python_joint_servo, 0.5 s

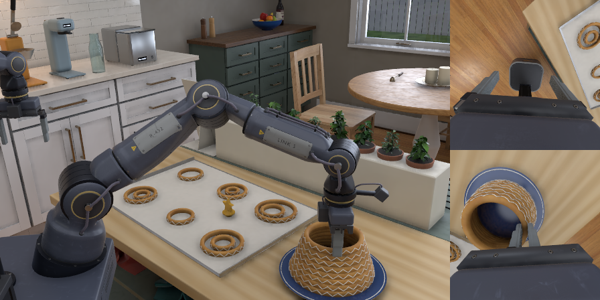R joints 73 42 -51 60 40 72 -17, -9 -757 119, 0 0 -100, -99 17 0, 12. L joints -34 28 -6 88 -15 74 34, 443 49 275, 0 0 -100, 0 -100 0, 110. Torso joints 503. Base. Camera -877 -462 728, 93 -5 -37, -8 -100 -4
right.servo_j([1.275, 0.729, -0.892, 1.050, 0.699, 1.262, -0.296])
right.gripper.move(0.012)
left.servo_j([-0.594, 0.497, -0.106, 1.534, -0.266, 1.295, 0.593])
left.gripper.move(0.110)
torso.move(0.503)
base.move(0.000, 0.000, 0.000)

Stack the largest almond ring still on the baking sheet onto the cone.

right.servo_j([1.281, 0.732, -0.887, 1.046, 0.704, 1.263, -0.298])
right.gripper.move(0.027)
